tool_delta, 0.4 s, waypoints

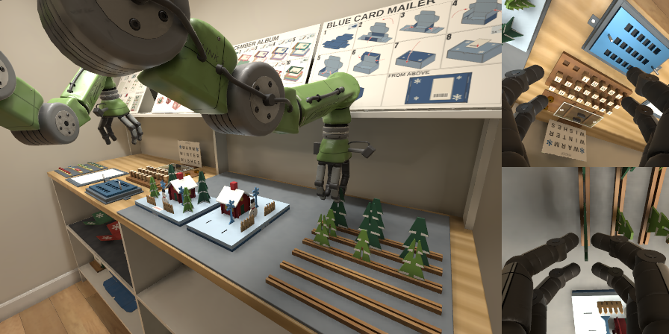R 201 244 564, -1 100 -1, -62 -1 -78, 12, tips 19 -14 146, 18 14 146, -18 14 146, -18 -14 147. L -481 113 860, 0 98 21, -99 -2 11, 85, tips 18 50 147, 18 -51 146, -18 -51 146, -18 51 146. Base. Camera 348, -1 27 96, 100 5 0

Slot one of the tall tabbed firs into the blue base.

R500500534501500500499t500500500i500499500m500500500r500500500 L500500500500500500499t500499500i500500500m500500500r500500500
